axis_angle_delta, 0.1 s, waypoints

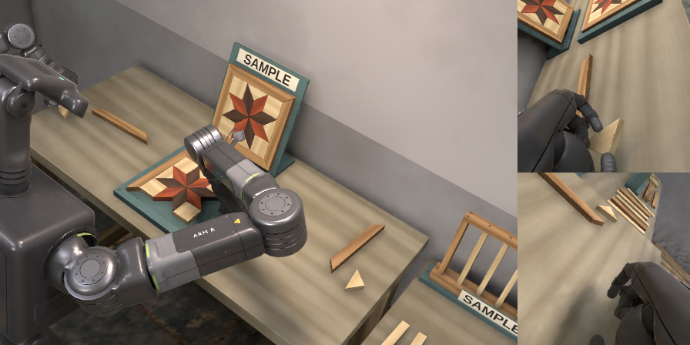R 462 -221 48, 1 0 -100, 5 -100 0, 31, tips 16 15 108, 16 79 109, 6 44 74, -10 41 66, -22 39 59. L 451 409 45, 0 0 -100, -45 89 0, 17, tips 17 -25 107, 17 -68 108, 7 -44 63, -10 -41 57, -22 -41 51. Base. Camera -311 -770 1074, 62 41 -67, 63 -77 10

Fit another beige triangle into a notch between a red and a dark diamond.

right position: 2.6 -9.1 0.0; rotation: -0.06 -0.15 -0.99 2.6; thumb: 0.0 0.0 0.0; index: 0.0 -0.1 -0.1; middle: 0.0 0.0 -0.1; ring: 0.0 0.0 -0.1; little: 0.0 0.0 0.0
left position: 0.6 -9.3 1.1; rotation: 0.00 0.02 -1.00 4.8; gripper: 0.1; thumb: 0.0 -0.7 -0.3; index: 0.1 0.8 -0.3; middle: 0.0 0.0 0.0; ring: 0.0 -0.1 -0.1; little: 0.0 0.0 0.0
base: 0.0 0.0 0.0
